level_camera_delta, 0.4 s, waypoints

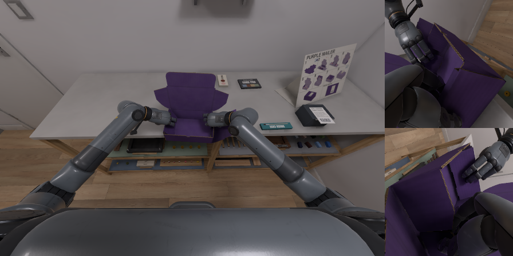R 106 554 427, -1 80 60, -100 -3 2, 0, tips 20 41 123, 24 55 120, 6 54 116, -15 75 121. L -133 551 422, 10 88 47, -99 6 10, 21, tips 19 -35 125, 26 -75 126, 6 -70 128, -13 -38 60. Base. Head 0 55. Camera 1406, 0 82 58, 100 0 0

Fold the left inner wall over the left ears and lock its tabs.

R501505501497500500500t506527486i499486493m500491495r500501500 L498505502499500500523t497518499i501493497m500496500r500500500 B500500500 E502498
